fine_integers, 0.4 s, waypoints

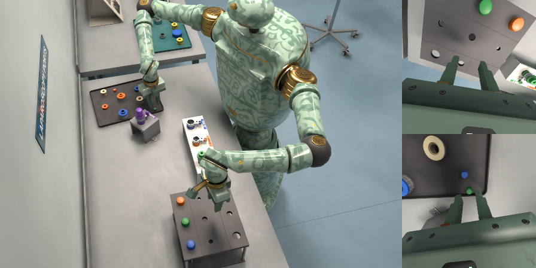R 380 -286 54, 0 0 -100, -100 10 0, 26. L 538 362 231, 0 0 -100, -23 -97 0, 40. Base. Camera 920 810 1254, -38 -52 -76, -80 59 0
37995,-28565,5437,21125,-23244,-45,2610,53842,36208,23119,-31165,3632,56,3969,0,0,0

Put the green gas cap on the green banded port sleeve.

38015,-28547,5022,21092,-23274,-32,2407,53829,36193,23123,-31165,3633,57,3969,3,0,2
